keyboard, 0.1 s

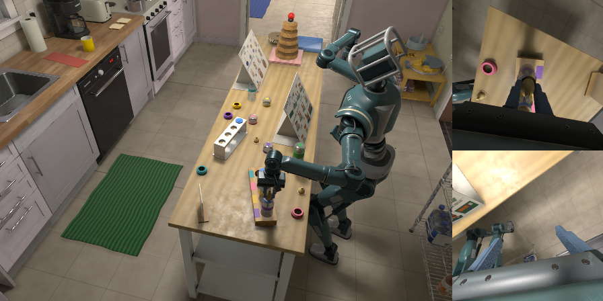R 740 1044 1927, 0 100 0, 56 0 83, 110. L 182 1123 955, 0 100 0, -100 0 8, 25. Base. Camera 1297, 0 67 74, 100 0 0

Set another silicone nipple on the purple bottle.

L> f4 w4 x2
